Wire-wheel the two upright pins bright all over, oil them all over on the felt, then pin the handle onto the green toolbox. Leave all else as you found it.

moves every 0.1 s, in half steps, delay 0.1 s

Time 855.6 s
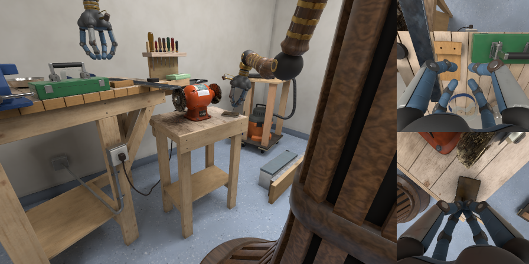C522 R560569539480598504581515557001t500491679i509501679m499512679r487499679e584505432 L388495485500600500512500401043t500531679i532500679m500468679r469500679e421425384

R503508497
R501508496
R501506496
R500506494
hold
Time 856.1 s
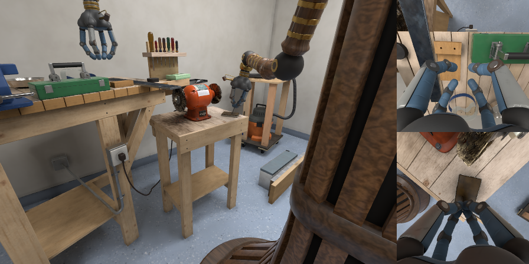C522 R560570539480598504581515557001t500491678i508501679m499512679r487499679e585505432 L388495485500600500512500401043t500531679i532500679m500468679r469500679e421425385

hold
hold
Rt499506497i492501495m499488494r510501495
Rt499508496i489501493m499485492r513501493
R500500497t499508496i488501493
R501496496t499508496i489501494r513501493
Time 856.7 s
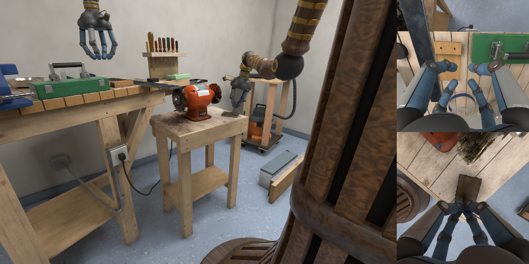C522 R560570539480598504581515557000t500492678i508501679m499512680r487499679e585505432 L388495485500600500512500401043t500531679i532500679m500468679r469500679e421425385

R503492497500500503500t499508496
R504486495500500506500t499506496i491501495m499487492r511501494
R508486496502500513500t499505497i493501496m500488493r510501495
R512488495503500521500t499505497
R515492495506500526500t499505497
